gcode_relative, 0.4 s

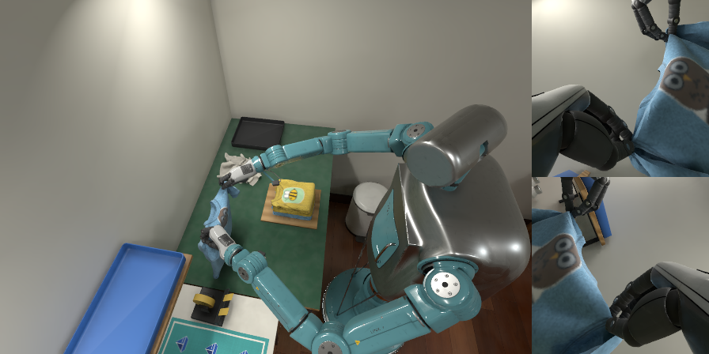R 694 -112 313, 69 9 -72, 52 63 58, 0, tips 16 42 123, 22 57 125, 4 55 125. L 695 119 313, 69 -9 -72, -51 64 -58, 0, tips 16 -43 122, 21 -56 125, 5 -50 123. Base. Camera 379 505 1195, 15 -60 -78, -98 -18 -5

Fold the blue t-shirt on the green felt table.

T1 G91 G1 X-41.2 Y3.2 Z-37.1 A-2.0 B5.2 C3.2 S0.0
T2 G91 G1 X-41.6 Y3.4 Z-37.8 A1.6 B5.3 C-2.8 S0.0
